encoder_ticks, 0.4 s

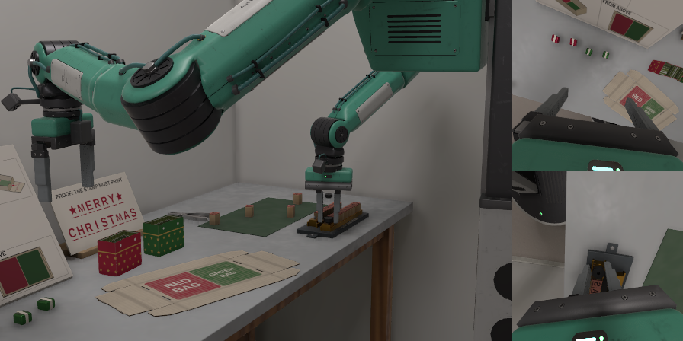R joints 17 65 -72 115 40 -60 -41, 310 -346 44, 0 0 -100, 99 17 0, 27. L joints 41 42 -46 94 56 -98 36, 593 303 234, 0 0 -100, 0 -100 0, 110. Torso joints 828. Base. Camera -117 1284 486, 35 -92 -19, -94 -35 -1
2246,2793,1232,3354,2498,1365,1578,27,2517,2524,1528,3121,2687,931,2458,110,828,0,0,2048

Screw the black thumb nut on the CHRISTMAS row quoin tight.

2264,2792,1208,3352,2493,1368,1524,18,2517,2524,1527,3120,2686,932,2458,110,829,0,0,2048
